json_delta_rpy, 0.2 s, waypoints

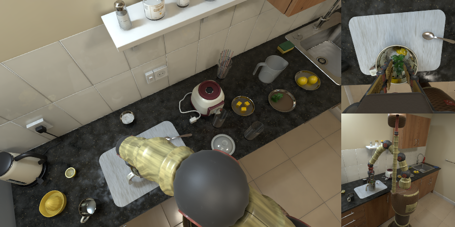R 425 371 165, -1 0 -100, 24 -97 0, 33. Base. Camera 226 237 1062, 42 -5 -90, -23 -97 -5

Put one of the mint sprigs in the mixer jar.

{"arm": {"position": {"x": 0.2, "y": 1.0, "z": -26.9}, "rotation": {"roll": 0.1, "pitch": -0.2, "yaw": 0.0}, "grip": 0.24}, "base": {"forward": 0.3, "left": 0.4, "turn_left": 0.0}}
